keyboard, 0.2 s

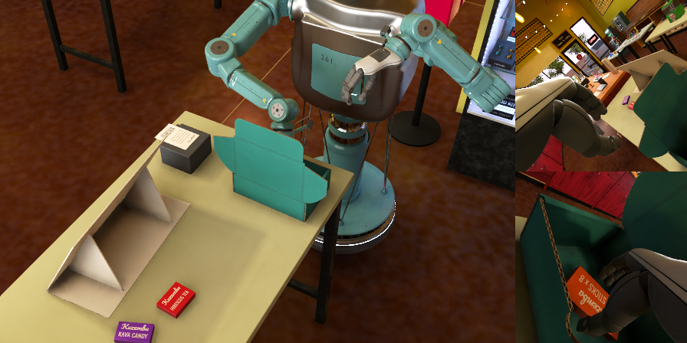R 68 1356 1300, -10 99 -1, 7 0 -100, 68, tips 15 5 124, 21 88 125, 4 88 125. L 232 984 1239, -30 93 -22, 75 38 54, 40, tips 15 -20 124, 21 -74 125, 4 -75 125. Base. Camera 1385, 0 71 71, 100 1 0

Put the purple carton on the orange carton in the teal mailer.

R> a4 r33 w3 k1 l1
